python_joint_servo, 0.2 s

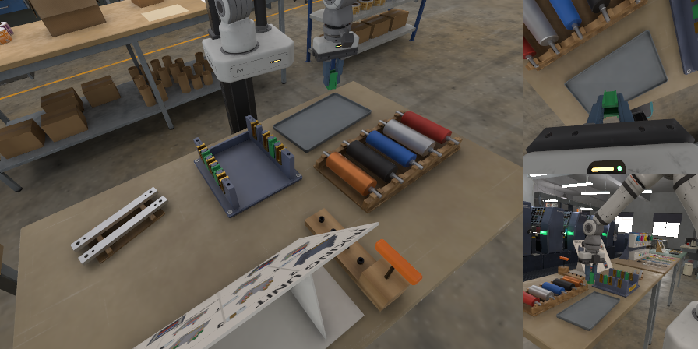R joints -16 28 108 0 45 26, 546 143 153, 0 0 -100, -18 -98 0, 22. Torso joints 568. Base. Camera 1176 -272 552, -66 17 -73, 35 93 -9
arm.servo_j([-0.284, 0.487, 1.877, 0.008, 0.781, 0.457])
arm.gripper.move(0.022)
torso.move(0.568)
base.move(0.000, 0.000, 0.000)

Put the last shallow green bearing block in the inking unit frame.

arm.servo_j([-0.185, 0.484, 1.883, -0.005, 0.779, 0.298])
arm.gripper.move(0.000)
